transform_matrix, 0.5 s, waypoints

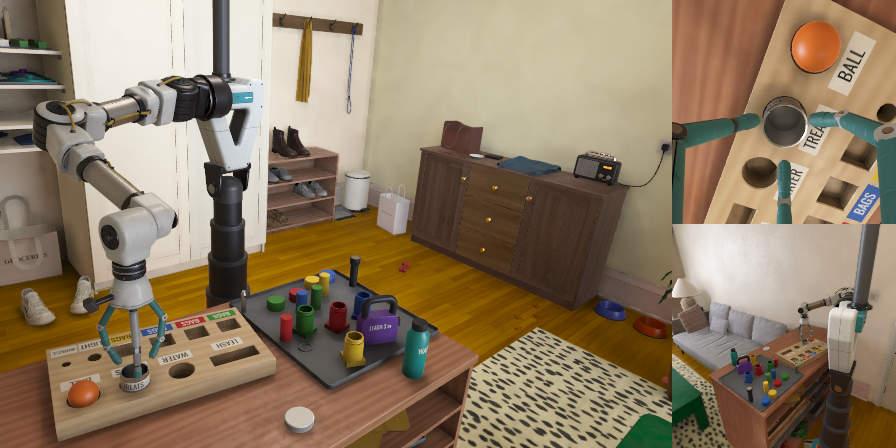R 459 -628 94, -2 1 -100, -89 45 2, 60, tips 0 -36 199, 32 19 200, -31 19 199. Base. Camera 1262 -1061 738, -56 75 -35, 78 62 8
matrix: -0.450 -0.893 -0.017 0.459 -0.893 0.450 0.005 -0.628 0.003 0.018 -1.000 0.094; gripper: 0.060; thumb: 0.000 -0.036 0.199; index: 0.032 0.019 0.200; middle: -0.031 0.019 0.199
base: 0.000 0.000 0.000

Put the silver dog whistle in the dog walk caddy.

matrix: -0.449 -0.893 -0.020 0.456 -0.893 0.449 0.006 -0.529 0.003 0.020 -1.000 0.124; gripper: 0.032; thumb: 0.000 -0.023 0.199; index: 0.020 0.011 0.200; middle: -0.020 0.011 0.199
